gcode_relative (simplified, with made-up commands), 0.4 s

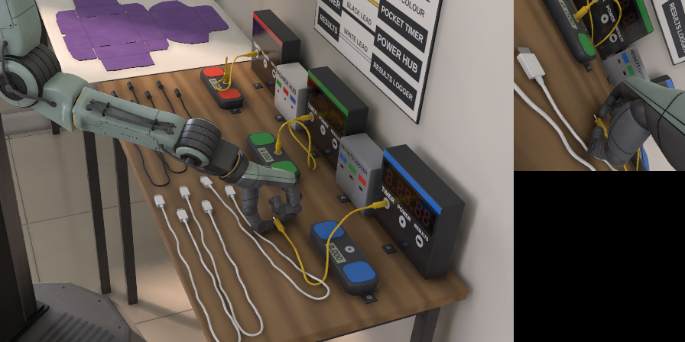R 589 149 782, 38 -12 -92, 50 86 9, 10, tips 22 36 128, 24 76 130, 8 53 82, -14 50 73. Base. Camera 1005 -902 1702, -34 75 -57, 90 43 4

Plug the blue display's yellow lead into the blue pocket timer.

G91 G1 X0.0 Y-0.1 Z23.1 A0.7 B1.1 C-0.2 S9.6
M100 (thumb) 0.4 1.2 0.5
M100 (middle) -0.5 -1.0 4.1
M100 (ring) 0.0 -0.7 3.0
